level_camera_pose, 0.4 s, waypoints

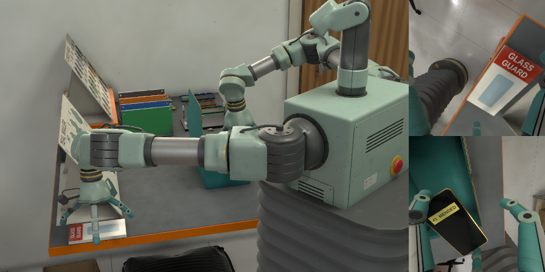R 105 778 1647, 14 99 7, 87 -10 -48, 142, tips 0 -91 142, 49 28 150, -79 47 141. L -320 849 1290, 3 98 -19, -94 9 33, 142, tips 0 109 127, 94 -55 129, -95 -55 129. Base. Camera 887, -1 40 91, 100 3 0
R526695662514599507587490452142t500500500i500500500m500500500 L420712572503598481406509533142t500500500i500500500m500500500 B500500500

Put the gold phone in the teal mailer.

R518696678519598504567490426129t501512505m512484507 Lt500499500i501500500
